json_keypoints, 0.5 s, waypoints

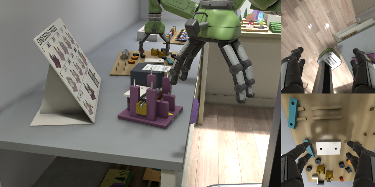R 413 -413 872, -1 -6 -100, 99 -12 0, 102, tips 18 -59 146, 18 59 147, -18 59 147, -18 -59 147. L 383 456 1019, 0 0 -100, 72 -70 0, 126, tips 18 74 147, 18 -74 147, -18 -74 147, -18 74 147. Base. Camera 548 1036 1229, -5 -93 -36, -100 5 0
{"right": {"points": [414.0, -405.5, 991.3, 352.2, -405.8, 871.6, 473.7, -419.8, 871.4], "thumb": [18.4, -59.1, 146.3], "index": [18.4, 59.1, 146.6], "middle": [-18.4, 59.0, 146.8], "ring": [-18.4, -58.8, 146.5]}, "left": {"points": [383.8, 456.3, 1138.7, 435.8, 405.6, 1018.5, 330.9, 507.3, 1018.9], "thumb": [18.4, 74.0, 146.6], "index": [18.4, -74.1, 146.5], "middle": [-18.4, -74.1, 146.5], "ring": [-18.4, 74.1, 146.5]}, "base": [0.0, 0.0, 0.000]}

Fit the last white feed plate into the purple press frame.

{"right": {"points": [418.1, -406.8, 946.1, 356.1, -407.0, 826.4, 478.0, -421.2, 826.2], "thumb": [18.4, -58.9, 146.5], "index": [18.4, 59.7, 146.9], "middle": [-18.4, 59.1, 147.0], "ring": [-18.4, -58.9, 146.7]}, "left": {"points": [383.7, 456.4, 1138.7, 435.9, 405.6, 1018.5, 331.0, 507.3, 1018.9]}, "base": [-0.1, 0.1, 0.000]}
